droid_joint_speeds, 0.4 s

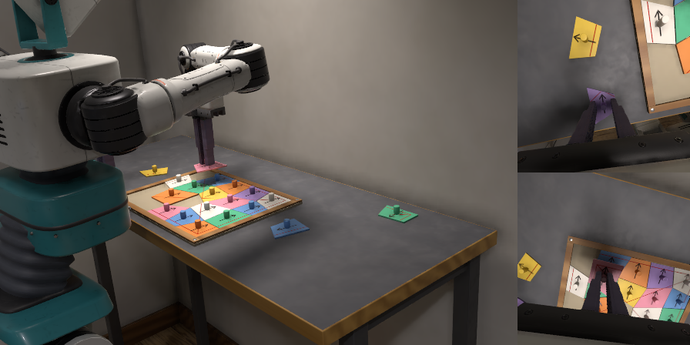R joints 96 1 -93 75 -83 89 -105, 462 49 68, -1 -1 -100, -4 -100 1, 12. L joints 107 71 -114 138 -93 81 -126, 304 268 19, 0 0 -100, -20 -98 0, 32. Torso joints 327. Base. Camera -442 -1071 515, 66 68 -33, 70 -71 -8

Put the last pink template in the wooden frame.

[-0.13, -0.49, -0.05, -0.74, -0.05, -0.05, -0.29, 1.00, 0.00, 0.00, 0.00, 0.00, 0.00, 0.00, 0.00, 0.75, 0.000, 0.000, 0.000, 0.000]
